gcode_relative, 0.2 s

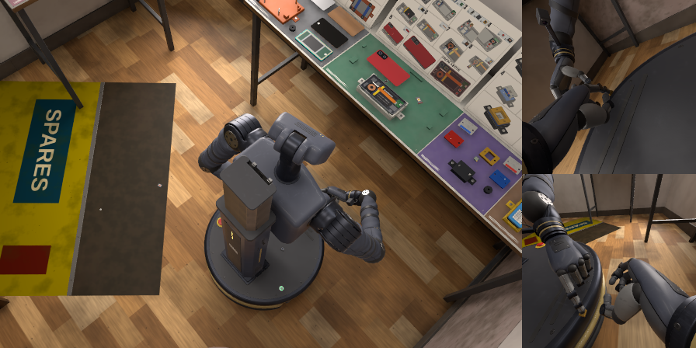R 300 -41 295, -65 15 -75, 17 98 5, 10, tips 17 29 106, 18 64 108, 7 43 75, -10 40 66, -21 39 60. L 212 -22 261, 15 -14 -98, -71 68 -21, 0, tips 32 -78 94, 29 -111 121, 5 -40 64, -10 -38 58, -22 -38 55. Base. Camera -400 -314 2164, 29 27 -92, 74 -67 4

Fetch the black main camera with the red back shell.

T1 G91 G1 X0.0 Y0.0 Z0.0 A0.0 B0.0 C0.0 S10.5
T2 G91 G1 X2.4 Y7.7 Z-0.2
